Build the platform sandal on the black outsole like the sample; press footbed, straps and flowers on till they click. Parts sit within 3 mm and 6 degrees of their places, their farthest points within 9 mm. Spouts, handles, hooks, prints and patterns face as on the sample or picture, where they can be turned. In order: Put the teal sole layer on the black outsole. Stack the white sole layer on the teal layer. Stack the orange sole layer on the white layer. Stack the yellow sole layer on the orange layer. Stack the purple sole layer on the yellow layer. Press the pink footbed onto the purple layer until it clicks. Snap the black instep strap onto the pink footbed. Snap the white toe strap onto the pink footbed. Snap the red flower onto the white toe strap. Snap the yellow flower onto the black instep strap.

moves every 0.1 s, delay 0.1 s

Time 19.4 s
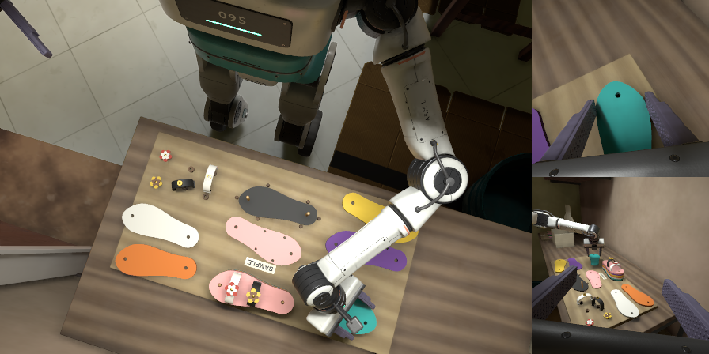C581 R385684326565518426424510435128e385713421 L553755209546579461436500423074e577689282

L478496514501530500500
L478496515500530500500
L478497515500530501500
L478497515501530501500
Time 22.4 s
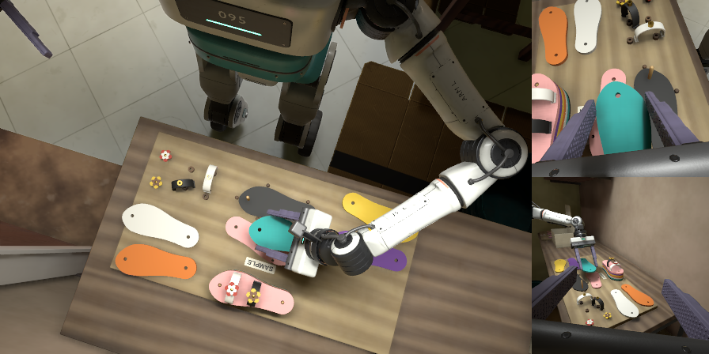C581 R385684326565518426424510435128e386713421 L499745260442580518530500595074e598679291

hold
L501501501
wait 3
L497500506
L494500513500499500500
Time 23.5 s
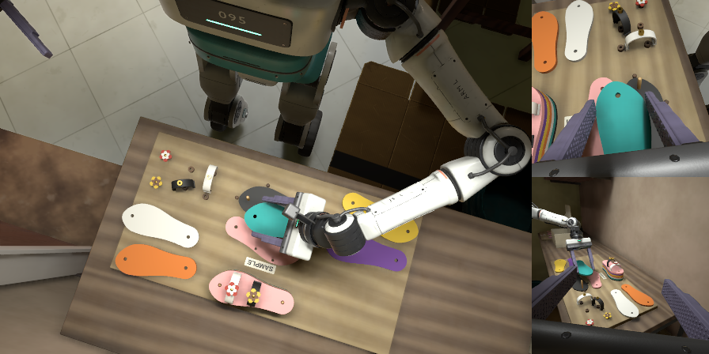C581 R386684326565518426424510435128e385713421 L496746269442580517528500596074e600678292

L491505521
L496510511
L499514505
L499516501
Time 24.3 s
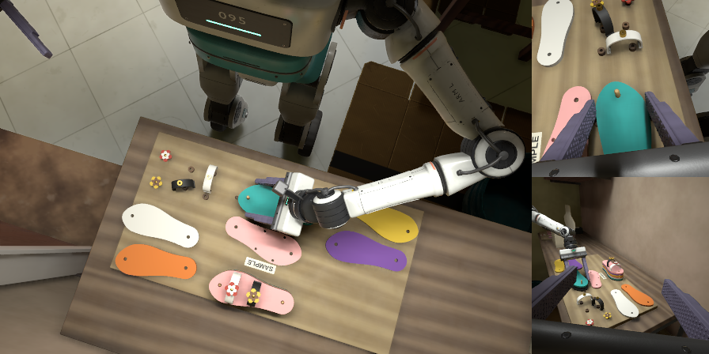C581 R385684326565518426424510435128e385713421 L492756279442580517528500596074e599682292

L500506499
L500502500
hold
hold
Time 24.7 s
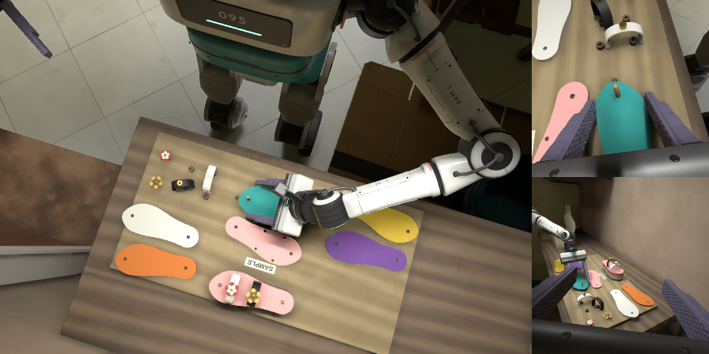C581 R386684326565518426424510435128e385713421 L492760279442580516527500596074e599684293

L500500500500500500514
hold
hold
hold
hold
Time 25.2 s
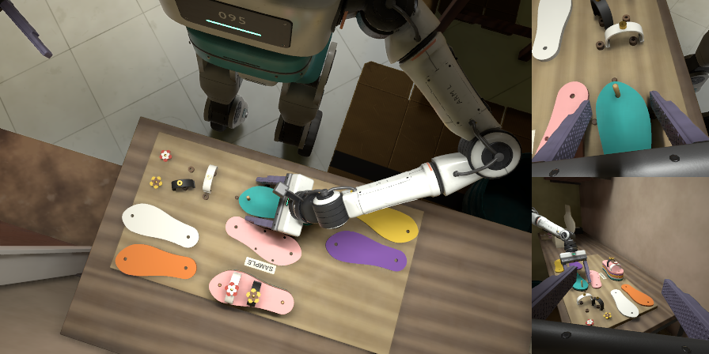C581 R385684326565518426424510435128e385713421 L492760279442580516527500596088e599684293

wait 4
L500499500
hold
hold
hold
L499497500
L498492499500500500482
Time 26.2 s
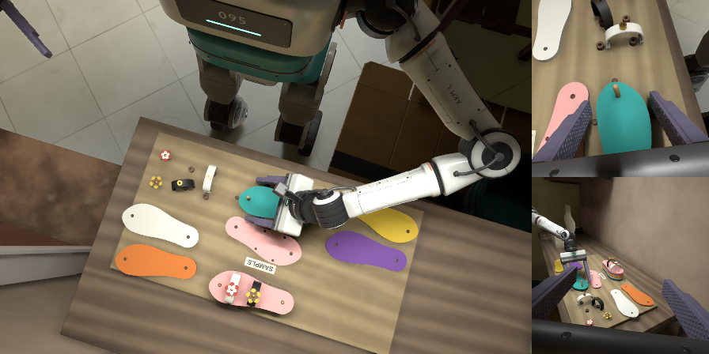C581 R385684326565518426424510435128e385713421 L492759279442580516527500596088e599684293

L493486497500501500500
L487481495
L478477491500501501500
L470478488501502502500
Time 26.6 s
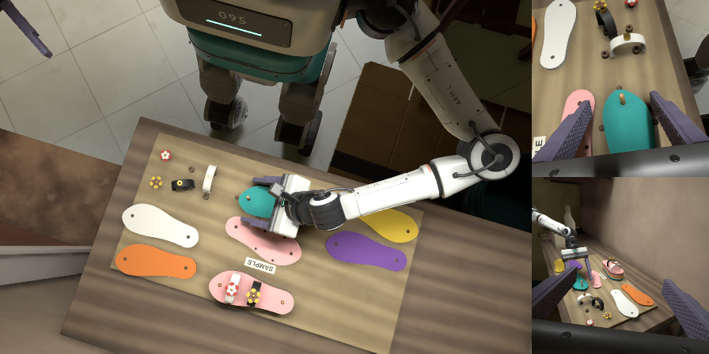C581 R386684326565518426424510435128e385713421 L489754278442580517528500596088e597682291

L463485485501503502500e469499480
L459493483500503502500
L457502482500503502500
L455508482501503502500
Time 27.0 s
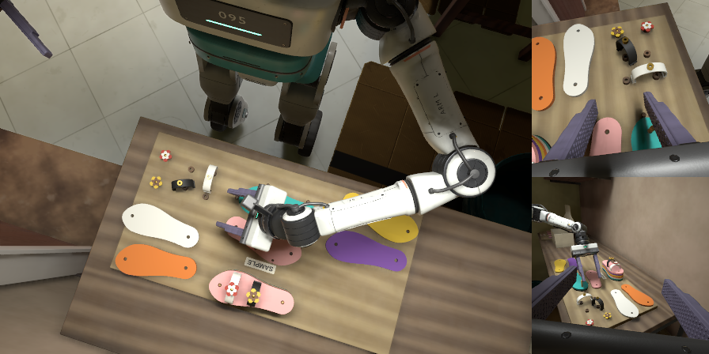C581 R386684326565518426424510435128e385713421 L476747273441578519531500595070e584682283

L455511482501502502500
L457512482500502503500
L462511484500502503500
L468510487500502502500
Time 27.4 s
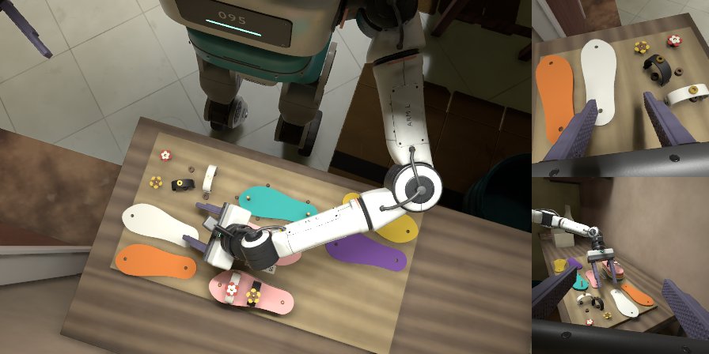C581 R385684326565518426424510435128e385713421 L454751264439576524536499593070e563688277

L478507490
L487504494
L494502497
hold
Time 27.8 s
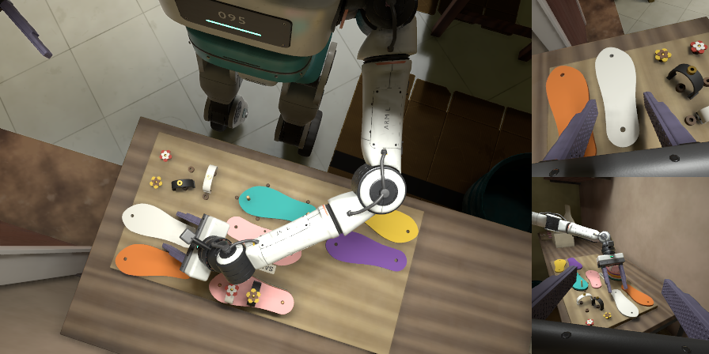C581 R385684326565518426424510435128e385713421 L443754260438574526538499592070e550691277

hold
hold
hold
L501500499
hold
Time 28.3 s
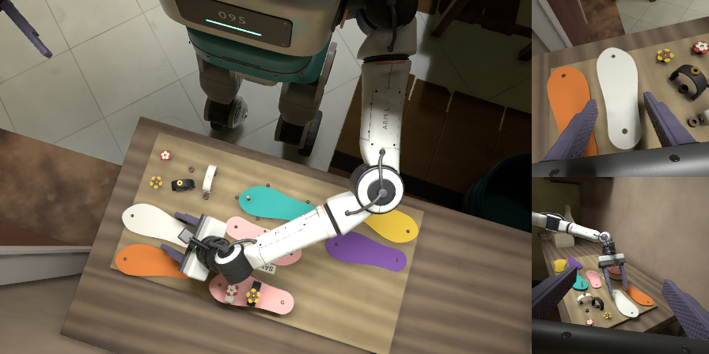C581 R385684326565518426424510435128e385713421 L443754260438575525538500593070e550691277

hold
hold
L500506500500501500500
L501512500
L500514500
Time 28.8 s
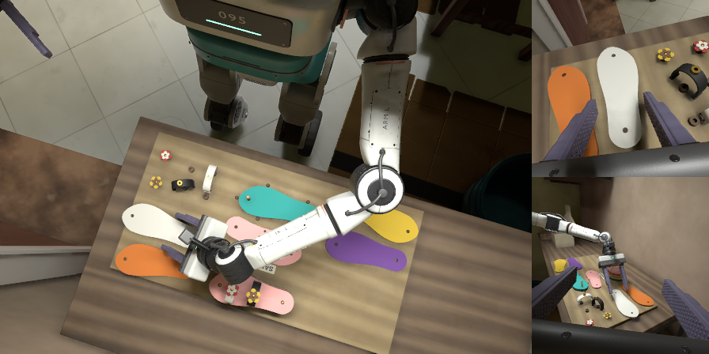C581 R385684326565518426424510435128e385713421 L443755259438575525538500592070e550691278

L500514500500500500460
L500510501500500500460
L500506500500500500460
L500503500500500500460
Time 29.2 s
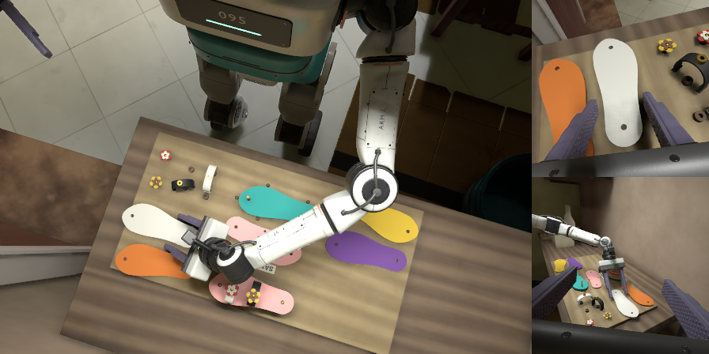C581 R385684326565518426424510435128e385713421 L443761259438574526539500592057e548694279

L500502500500500500490
L500502500500500500490
L500502500500500500490
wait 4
L502498500
L505493500
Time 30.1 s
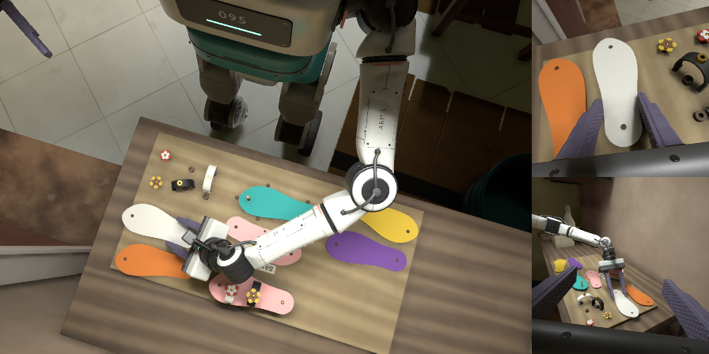C581 R386684326565518426424510435128e385713421 L443761259438574526539500592052e548694279

L512485499500499500500
L520479499
L532477499500499500500
L542478499
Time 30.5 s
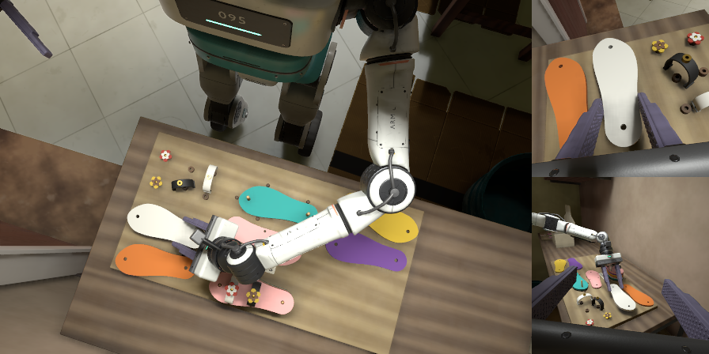C581 R385684326565518426424510435128e385713421 L448755259438575525538500593052e555691278

L548483499501499501500e547487506
L551488499501498500500e547489510
L553493499e546494515
L554496499501499500500e543494517
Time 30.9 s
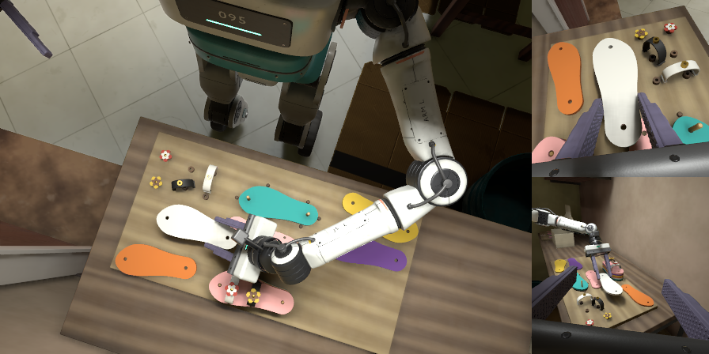C581 R385684326565518426424510435128e386713421 L472747258437575523535500594052e575686280

L554497499500499500500
L554498499500499500500
L554498499501498500500
L553498499501498500500
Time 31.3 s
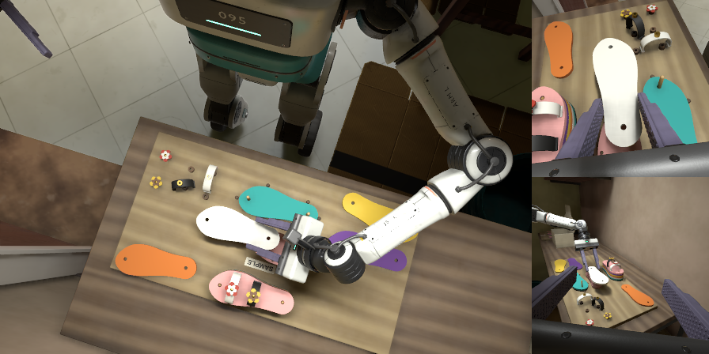C581 R385684326565518426424510435128e385713421 L496746258436574521532501595052e594683289

L547498499
L540499499500499500500
L528499499
L518500500
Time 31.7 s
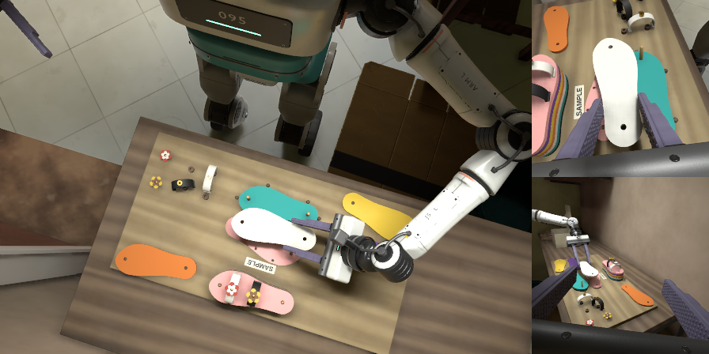C581 R385684326565518426424510435128e385713421 L515745257436574520530500595052e606680299

L508500500
hold
hold
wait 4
L499500506
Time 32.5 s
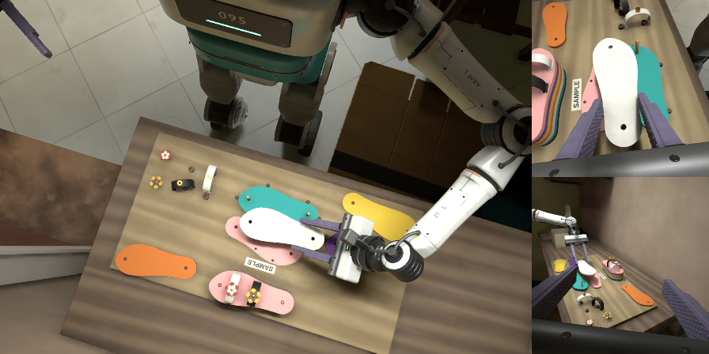C581 R385684326565518426424510435128e385713421 L518745258436574520530500595052e608679301

L498500515
L497501525
L496502531
L497504527
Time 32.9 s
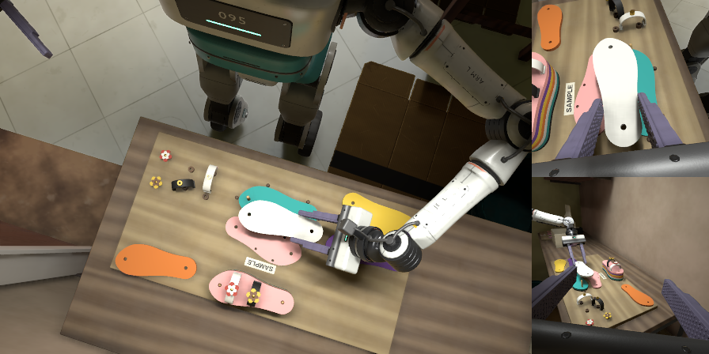C581 R385684326565518426424510435128e385713421 L517745264436574520530501595052e611678304

L498507519501500500500
L499511510
L500514503
L500518500
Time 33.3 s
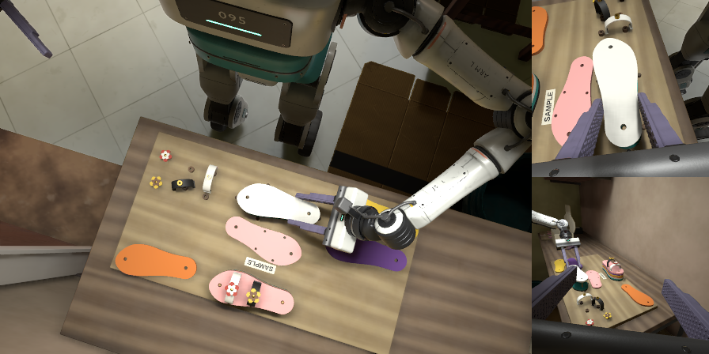C581 R385684326565518426424510435128e385713421 L516748272436574520530500595052e614678307

L500521500
L500517500e497503497
L500511500e498499497
L500505499e499501499
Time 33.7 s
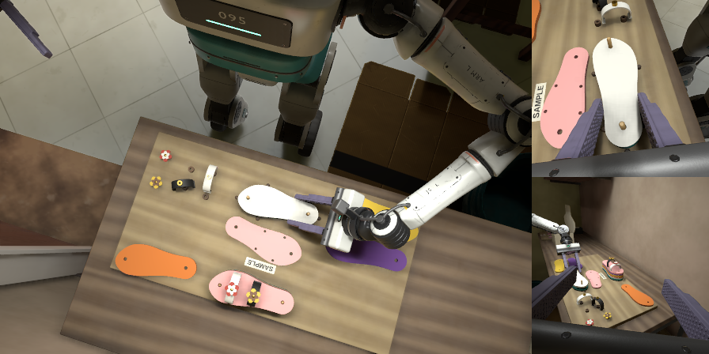C581 R385684326565518426424510435128e385713421 L516756273436574520530500595052e612680306

Le500501500
hold
hold
hold
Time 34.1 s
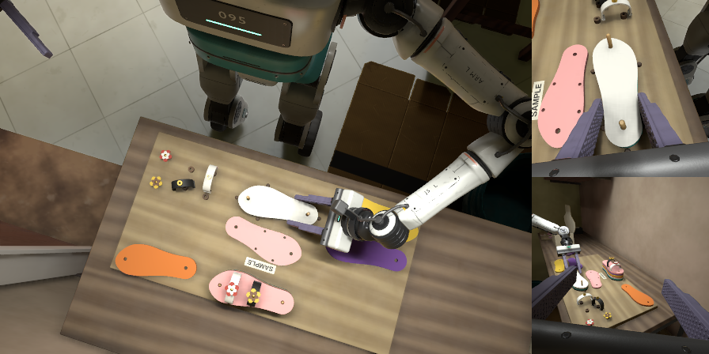C581 R385684326565518426424510435128e385713421 L516757272436574520530500595052e612680305

L500501500500500500513
hold
hold
L500500500
hold
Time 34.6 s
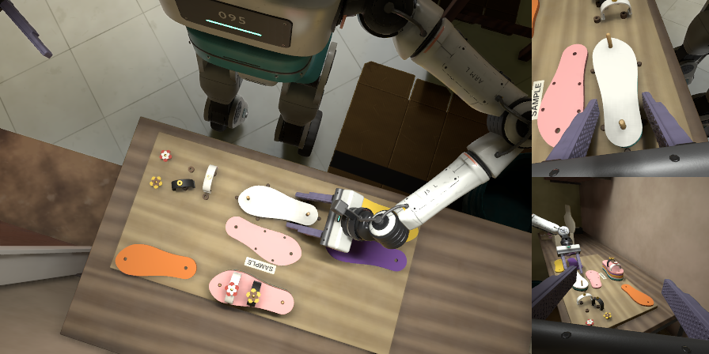C581 R385684326565518426424510435128e385713421 L516758272436574520530500595065e612680305

hold
L499496500
L497492499500500500504
L490489495500499500500
L482487492
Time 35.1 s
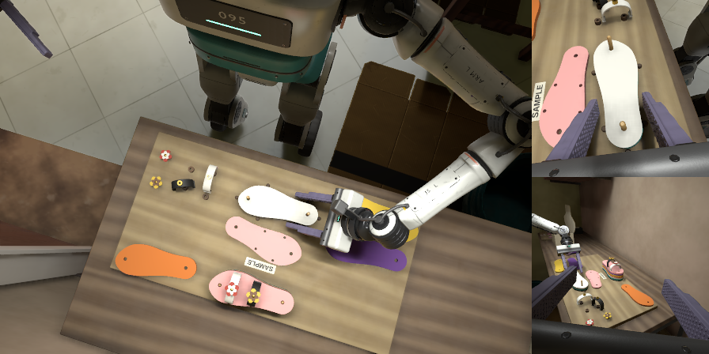C581 R385684326565518426424510435128e385713421 L516756272436574520530500595065e612680305

L471487488500499500500
L462488483500498500500
L456490481500498500500
L453492479499498500500
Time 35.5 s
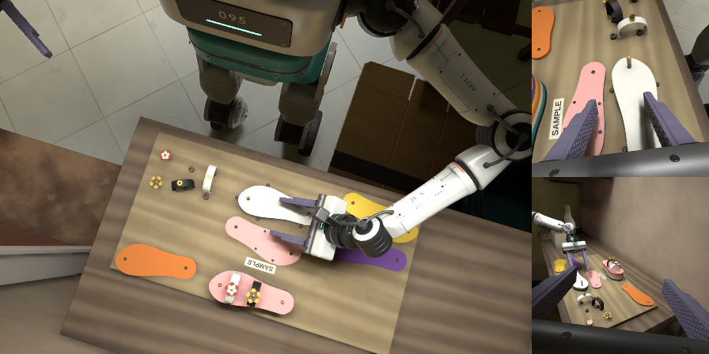C581 R386684326565518426424510435128e385713421 L506751268436574519528500596069e605682298

L451494478499498500500
L452494479500497500500
L452495479500497500500
L452497479499497500500e457501479
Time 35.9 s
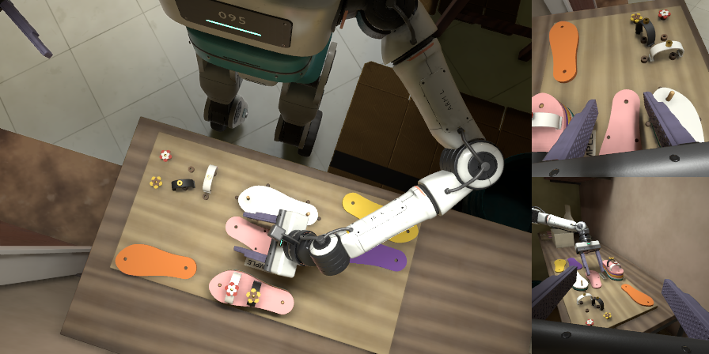C581 R385684326565518426424510435128e385713421 L485748259436574518526500597069e589685286

L452501478499497500500e455501482
L453504478e453503486
L453508479499498501500
L454510479499497501500
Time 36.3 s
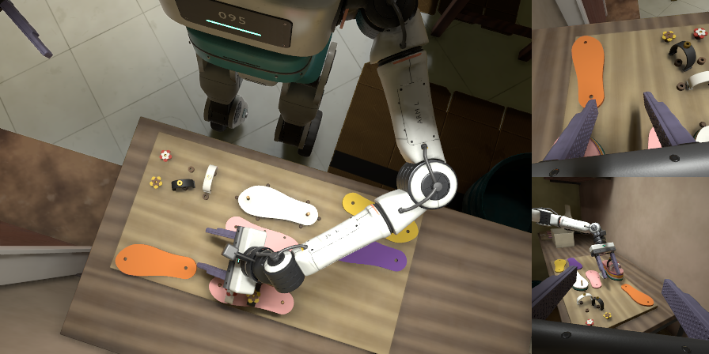C581 R385684326565518426424510435128e385713421 L462747249435575515522499598069e568686278

L460513482
L468513485499498500500
L478511489499498500500
L487508493
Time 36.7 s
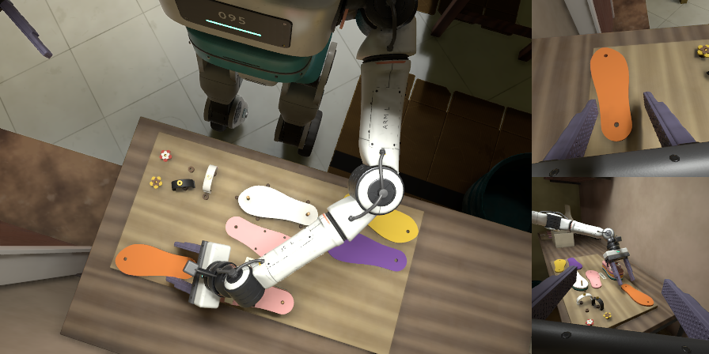C581 R385684326565518426424510435128e385713421 L444752241435574513520499598069e547689277

L495504497
L499501499
hold
hold
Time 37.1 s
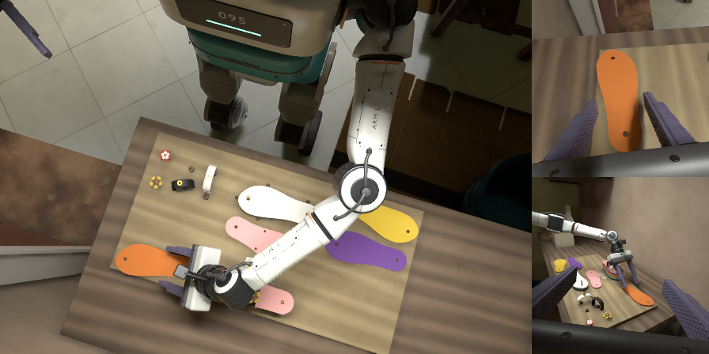C581 R386684326565518426424510435128e385713421 L440754239434574512518500598069e542690278

hold
L501506500
L501512500
L500515500
L500513500500500500460
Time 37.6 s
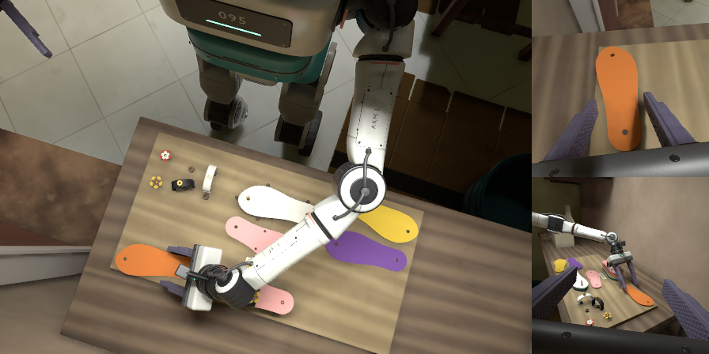C581 R385684326565518426424510435128e385713421 L441756239434574512518500598069e542691278

L500509500500500500460
L500506500500500500460
hold
L500501500500499500460
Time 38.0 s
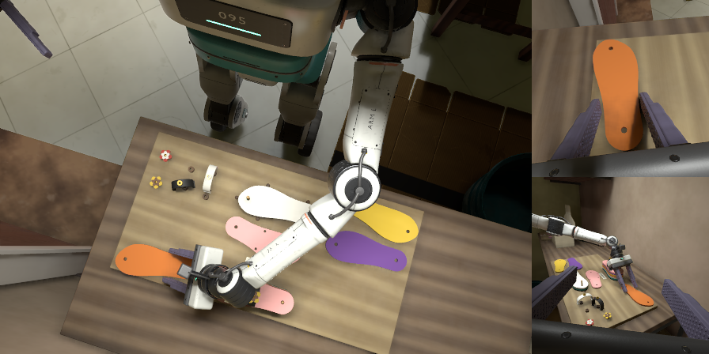C581 R385684326565518426424510435128e385713421 L441761239434574512518500598059e540693279

L500501500500499500490
L500501500500500500490
L500501500500500500490
hold
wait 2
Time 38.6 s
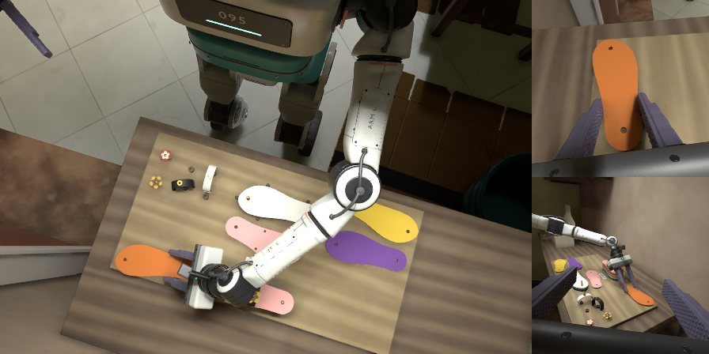C581 R385684326565518426424510435128e385713421 L441761239434574512518500598053e540693279

hold
L501497500
L503492501
L508482502500501500500
L514475504
L523469505500501500500
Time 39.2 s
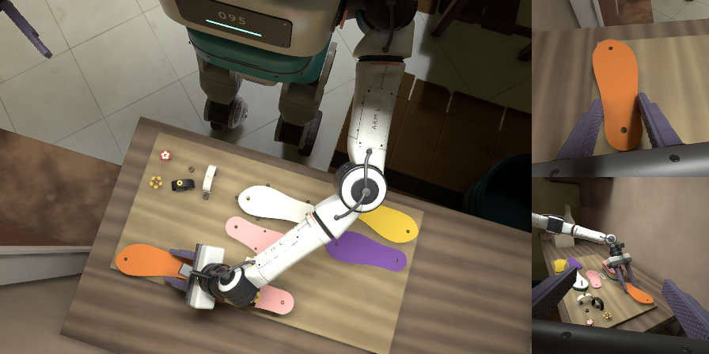C581 R385684326565518426424510435128e385713421 L442757240434574512518500598053e544692278

L531466507500502500500
L538467509
L541471511501502500500
L545479512501503500500
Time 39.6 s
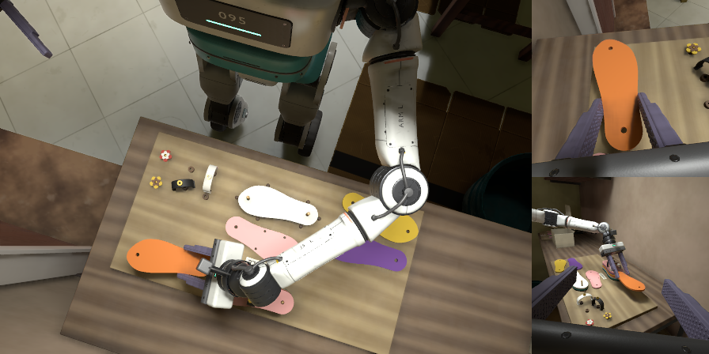C581 R385684326565518426424510435128e385713421 L455743242435575512520501598053e561685276

L548487512501503500500
L550496513501503500500
L551503513501503500500e541498518
L551508513501503500500e539497520
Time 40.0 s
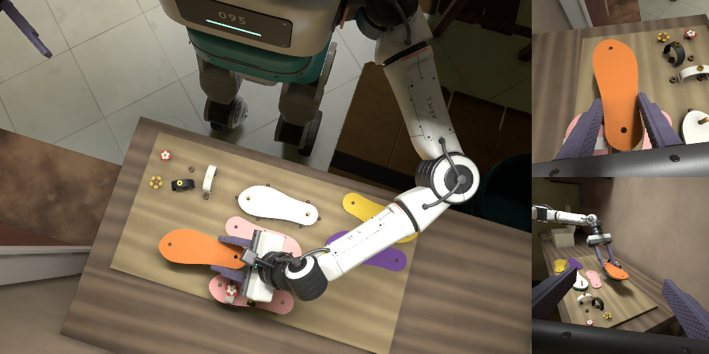C581 R385684326565518426424510435128e385713421 L476737248435575515523501597053e581682281

L551510513501503500500
L551511513
L550510512500502500500
L545509511500503500500
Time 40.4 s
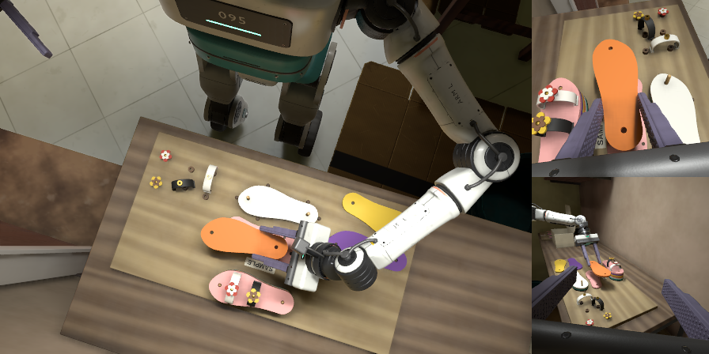C581 R385684326565518426424510435128e385713421 L499741253435574517526500597053e598681291

L538508510
L527506507
L517504504500501500500
L508502502
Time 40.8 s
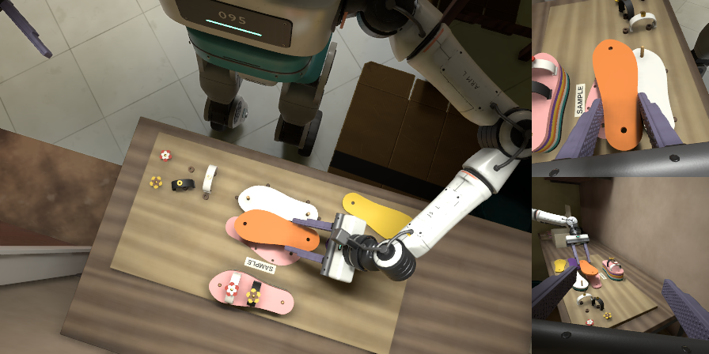C581 R386684326565518426424510435128e385713421 L515744258436574519528500596053e608679300

hold
hold
hold
L499500508
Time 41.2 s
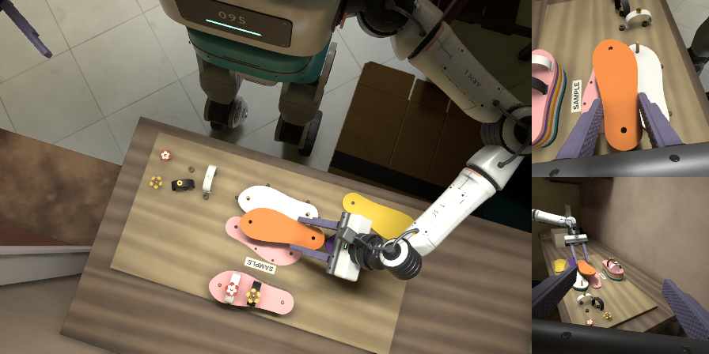C581 R385684326565518426424510435128e385713421 L517745258436574519529500596053e608679301

L497501518
L496502529501501500500
L496504533
L497507525
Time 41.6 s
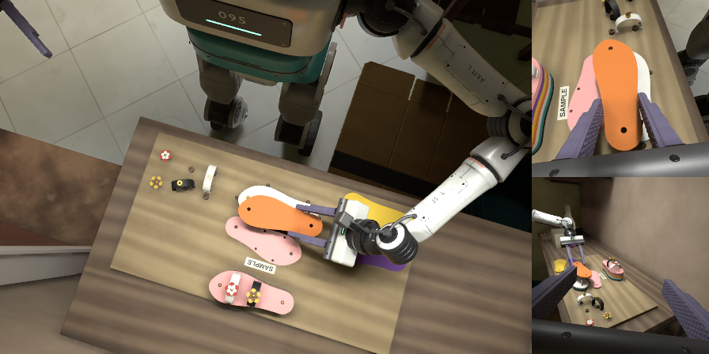C581 R385684326565518426424510435128e385713421 L516745267436574520530500595053e611678304

L498511514
L499516506
L500519502
L500517500
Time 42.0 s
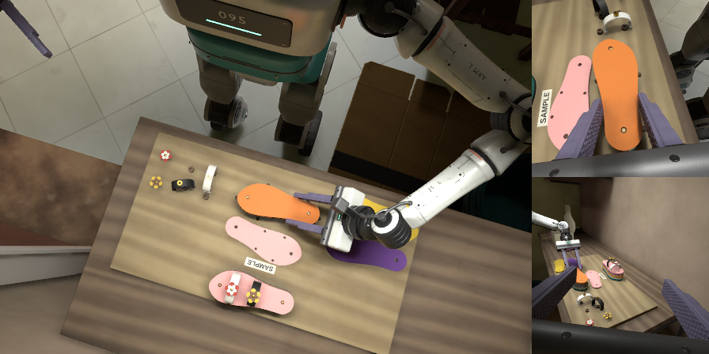C581 R385684326565518426424510435128e385713421 L515750273436574520530500595053e613679306

L500513500
L500507500
hold
hold
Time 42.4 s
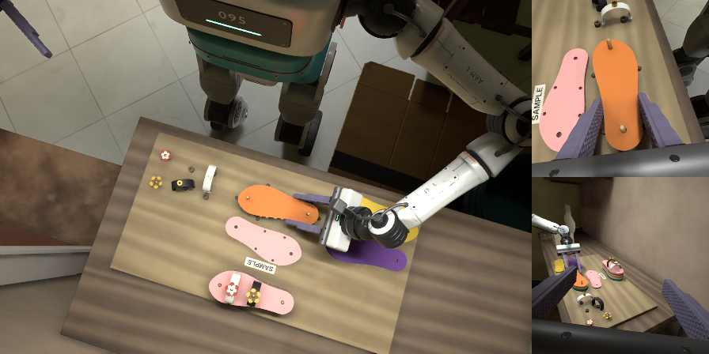C581 R385684326565518426424510435128e385713421 L515756273436574520530500595053e612681306

L500500500500500500513
hold
hold
hold
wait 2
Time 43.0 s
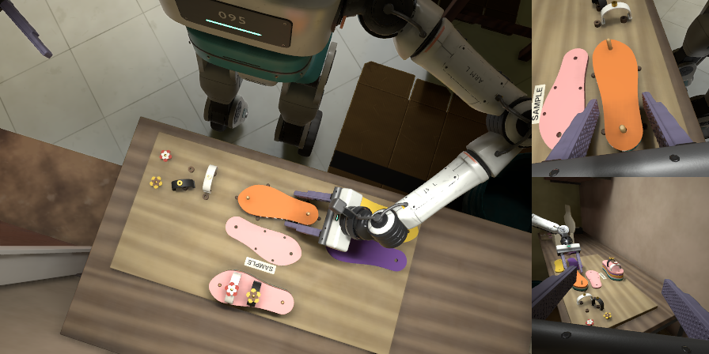C581 R385684326565518426424510435128e385713421 L515756273436574520530500595066e612681306

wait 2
L500497499
L499493498500498500504
L498489496499494500500
L497488493499489499500
L496489488500483498500
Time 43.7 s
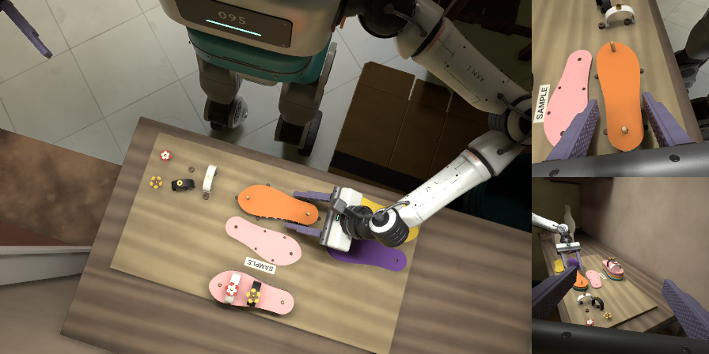C581 R385684326565518426424510435128e385713421 L515753272435574517526500597070e613680307

L497492484500477498500
L499495482500474499500
L502497480500472499500
L504499480501471498500
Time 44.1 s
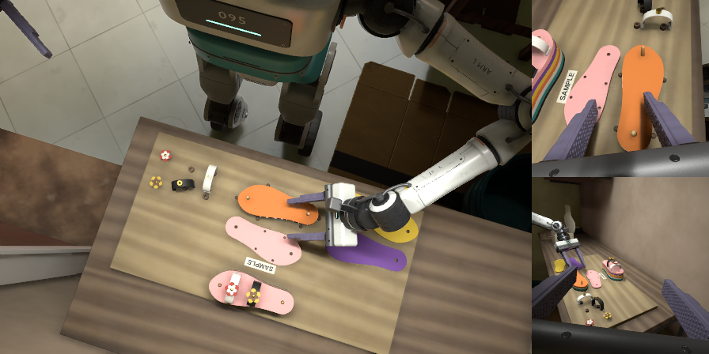C581 R385684326565518426424510435128e385713421 L514750267435576499499500600070e616676310

L506500481501471498500
L510500483501471498500
L513501484501470499500e500498500
L515501484501470499500
